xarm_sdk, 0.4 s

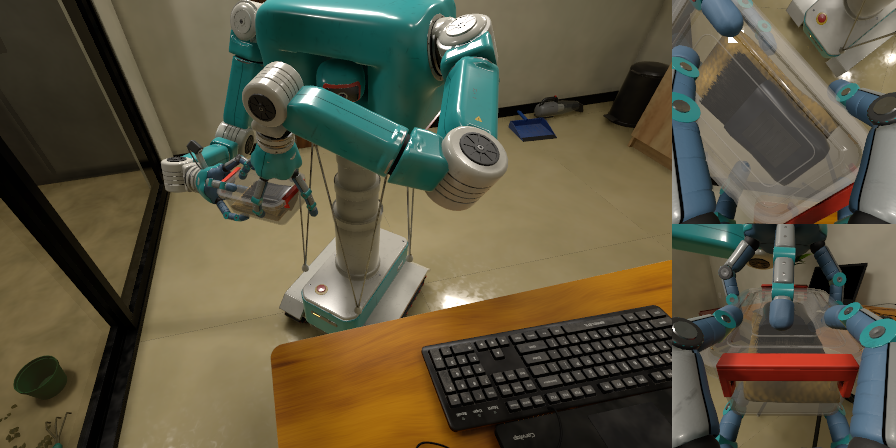R 424 1 133, -5 99 12, 66 12 -74, 84, tips 0 -49 123, 48 0 123, 0 49 123, -48 0 123. L 418 74 151, -8 -23 -97, -99 -6 10, 89, tips 0 51 122, 80 0 119, 0 -52 122, -79 0 120. Camera 804 476 565, -60 -43 -67, -54 84 -4
right.set_servo_cartesian([424.0, 0.7, 133.3, -81.0, -41.6, -2.9])
right.set_gripper_position(569)
right.move_thumb(0.0, -49.1, 122.7)
right.move_index(48.3, 0.0, 123.0)
right.move_middle(0.0, 48.7, 123.3)
right.move_ring(-48.1, 0.0, 123.4)
left.set_servo_cartesian([418.1, 73.7, 151.2, 174.2, -12.7, -85.2])
left.set_gripper_position(603)
left.move_thumb(0.0, 50.7, 122.3)
left.move_index(80.5, 0.0, 119.4)
left.move_middle(0.0, -52.1, 122.5)
left.move_ring(-78.6, 0.0, 120.3)

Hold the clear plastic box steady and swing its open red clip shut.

right.set_servo_cartesian([424.8, -11.3, 131.5, -81.1, -41.9, -2.9])
right.set_gripper_position(741)
right.move_thumb(0.0, -60.1, 122.8)
right.move_index(60.0, 0.0, 123.2)
right.move_middle(0.0, 63.5, 122.5)
right.move_ring(-59.7, 0.0, 122.6)
left.set_servo_cartesian([418.1, 81.6, 153.0, 173.9, -12.7, -85.1])
left.set_gripper_position(482)
left.move_thumb(0.0, 22.5, 117.5)
left.move_index(75.5, 0.0, 122.4)
left.move_middle(0.0, -5.2, 109.5)
left.move_ring(-75.4, 0.0, 122.4)
